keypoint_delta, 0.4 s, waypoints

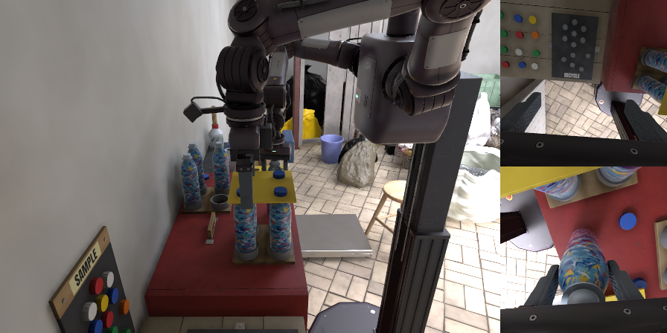R 67 545 1053, 0 100 0, -98 0 21, 62. L -15 294 536, 0 100 0, 3 0 100, 110. Base. Camera 1602, -2 43 90, 100 4 0

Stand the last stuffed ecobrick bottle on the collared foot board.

R500490501487499501512499498 L500500501499500499499500499 B500500500
